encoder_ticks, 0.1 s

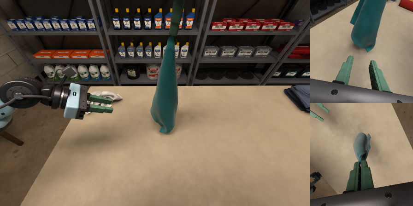R joints 144 11 -85 62 -68 106 -15, 535 -49 1249, 7 9 -99, 95 -32 4, 3. L joints 88 67 -63 121 -76 44 -26, 476 166 1023, 29 -78 -56, -94 -35 0, 34. Torso joints 427. Base. Head 0 46. Camera 183 0 1338, 70 0 -72, 0 -100 0
3688,2176,1081,2758,1273,3249,1882,3,3048,2811,1332,3429,1186,2553,1750,34,427,0,0,2048,2049,2569

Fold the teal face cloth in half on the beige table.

3687,2175,1084,2760,1268,3251,1849,5,3045,2805,1330,3428,1182,2547,1753,34,427,0,0,2048,2049,2569
